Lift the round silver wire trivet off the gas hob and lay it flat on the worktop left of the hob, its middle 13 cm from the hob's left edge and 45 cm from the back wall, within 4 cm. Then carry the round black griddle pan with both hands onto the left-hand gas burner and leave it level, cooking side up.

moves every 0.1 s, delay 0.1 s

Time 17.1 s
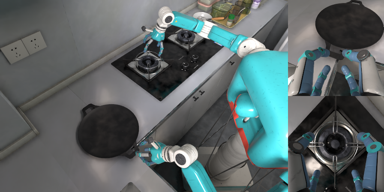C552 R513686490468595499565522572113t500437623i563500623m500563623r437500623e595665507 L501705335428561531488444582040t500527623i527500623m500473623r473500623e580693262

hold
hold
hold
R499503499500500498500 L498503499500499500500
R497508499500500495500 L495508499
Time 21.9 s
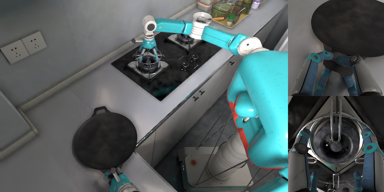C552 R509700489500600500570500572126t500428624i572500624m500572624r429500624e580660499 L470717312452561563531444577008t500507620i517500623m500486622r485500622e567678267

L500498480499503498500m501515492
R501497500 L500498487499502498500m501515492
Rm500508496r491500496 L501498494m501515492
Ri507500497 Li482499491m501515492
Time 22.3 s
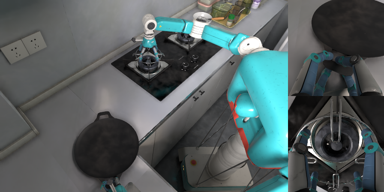C552 R509698489500600500570500572126t500428624i572500624m500571624r429500624e580659499 L469717304456561566535444575008t500507620i517500623m500486622r485500622e565675269

Li482499491m501515491r514499493
Rt500492496m500509496 Li482499491m501515491r514499493
R501498499r490500495 Li482499491m501515491r514499493
R500497493i507500496 Li482499491m501515492
R499496484500501500500e496496498 Li482499491m501515492r514499494
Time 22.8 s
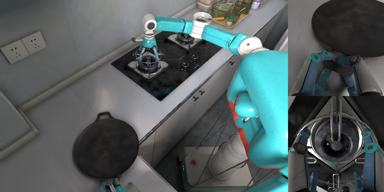C552 R509698489500600500570500572126t500428623i572500624m500571624r429500624e580659499 L469717304456561566535444575008t500507620i517500623m500486622r485500622e565675268

R498495471500502500500i508500496m500510495e494494496 Li482499491m502515491r514499493
R496494461500504500500r489500495e489497491 Li482499491m502515491r514499493
R495496453500505500500e484496487 Li482499491m502515491r514499493
R495499450501506500500e482498484 Li482499491m502515491r514499493
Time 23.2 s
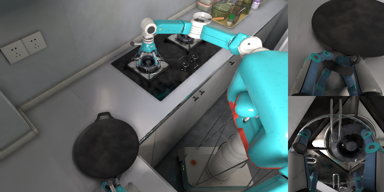C552 R507697473500600500573500568126t500428623i571500623m500571623r429500624e575657495 L469717304456561566535444575008t500507620i517500623m500486622r485500622e565675268

R495500449501506500500i509500496 Li482499491m502515491r514499493
R495501449500506500500m500511495r488500494e481502479 Li482499491m502515491r514499493
R495501449500507500500t500492497e480498477 Li482499491m502515491r514499493
R495501449500507500500t500493497i510500496 Li482499491m502515491r514499493
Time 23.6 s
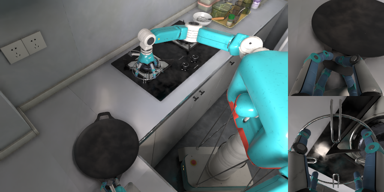C552 R505698453500600501579500562126t500428623i572500623m500572623r428500624e569657488 L469717304456561566535444575008t500507620i517500623m500486622r485500622e565675268

R495501449500506500500m500511495 Li482499491m502515491r514499493
R495503450500506500500 Li482499491m502515491r514499493
R494506451500506500500m500512495r487500494 Li482499491m502515491r514499493
R495510453500505500500 Li482499491m502515491r514499493
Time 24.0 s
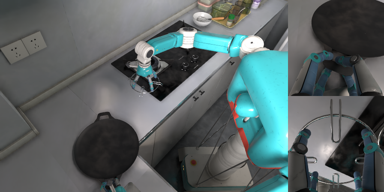C552 R502700431500600501584500553126t500428623i572500624m500572624r428500624e560658476 L469717304456561566535444575008t500507620i517500623m500486622r485500622e565675268

R496515455500505500500i510500495 Li482499491m502516491r514499493
R496519457500505500500m500511493r487500493 Li482499491m502516491r514499493
R496520459499504500500m500506495 Li482499491m502516491r514499493
R496521462499503501500m500504496r490500494 Li482499491m502516491r514499493
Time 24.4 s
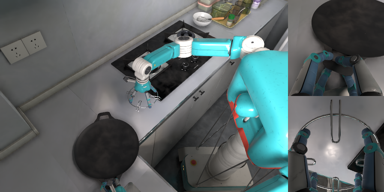C552 R500707411500600501588499547126t500428623i573500623m500578622r425500623e554661461 L469717304456561566535444575008t500507620i517500623m500486622r485500622e565675268

R497521469500503501500t500495498m500502497r490500494 Li482499491m502516491r514499493
R499520477m500497500r490500494 Li482499491m502516491r514499493
R500516487500501500500m500496500 Li482499491m502516491r514499493
R500513494r490500495 Li482499491m502516491r514499493
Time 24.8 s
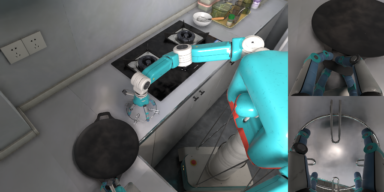C552 R499717399500600501590500544126t500428623i573500623m500572623r427500623e553665448 L469717304456561566535444575008t500507620i517500623m500486622r485500622e565675268

R500508498 Li482499491m502516491r514499493
R501504499r490500495 Li482499491m502516491r514499493
Ri509500495m500503499 Li482499491m502516491r514499493
Rm500504499r491500495 Li482499491m502516491r514499494
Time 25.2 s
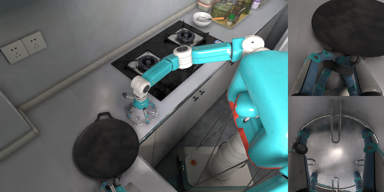C552 R498720398499600501590500544126t500427623i573500623m500571623r426500623e553667446 L469717304456561566535444575008t500507620i517500623m500486622r485500622e565675269

Lt501497498i482499491m502516491r514499494
Rm500504498 Lt501497498i482499491m503516491r514499494
Rt500502500i501500498m500498499r500500498 Lt501497498i482499491m503516491r514499493
Rt500511500i489500500m500489500r511500500 Li482499491m503516491r514499493
Rt500512500i488500500m500488500r513500500 Li482499491m503516491r514499493
Rt500513501i486500501m500488500r513500501 Lt501497498i482499491m503516491r513499493
